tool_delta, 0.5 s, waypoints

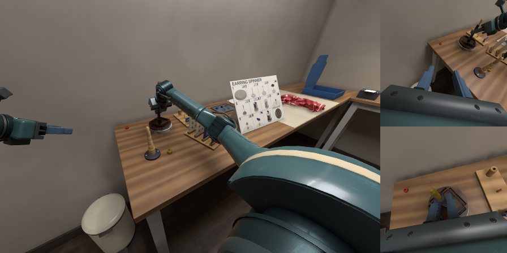R -181 306 687, -34 75 56, 86 0 52, 15. L -438 237 378, 22 57 79, 96 0 -26, 45. Base. Head -45 31. Camera 1279, 0 51 86, 100 0 0

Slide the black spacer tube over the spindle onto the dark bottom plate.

R497500504500499500515 L500500501 B500500500 E501500
